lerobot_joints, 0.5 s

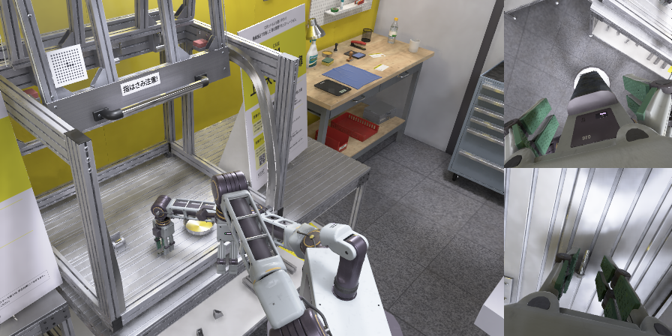R joints 59 53 -54 41 -110 82 -64, 627 -666 44, 0 -1 -100, -74 67 -1, 40. L joints 155 15 -103 86 -29 101 -110, 350 -43 625, 0 0 -100, 0 -100 0, 112. Torso joints 345. Camera 353 877 1555, -5 -82 -57, -100 2 5
{"right_j1.pos": 59.3, "right_j2.pos": 52.6, "right_j3.pos": -54.4, "right_j4.pos": 40.7, "right_j5.pos": -110.2, "right_j6.pos": 82.2, "right_j7.pos": -63.9, "right_grip.pos": 35, "left_j1.pos": 154.6, "left_j2.pos": 15.2, "left_j3.pos": -103.1, "left_j4.pos": 86.4, "left_j5.pos": -28.8, "left_j6.pos": 100.9, "left_j7.pos": -110.2, "left_grip.pos": 100, "t1.pos": 344.6}

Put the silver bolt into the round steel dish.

{"right_j1.pos": 59.3, "right_j2.pos": 51.4, "right_j3.pos": -54.6, "right_j4.pos": 38.3, "right_j5.pos": -110.7, "right_j6.pos": 80.3, "right_j7.pos": -64.2, "right_grip.pos": 35, "left_j1.pos": 154.6, "left_j2.pos": 15.2, "left_j3.pos": -103.1, "left_j4.pos": 86.4, "left_j5.pos": -28.8, "left_j6.pos": 100.9, "left_j7.pos": -110.2, "left_grip.pos": 100, "t1.pos": 344.6}
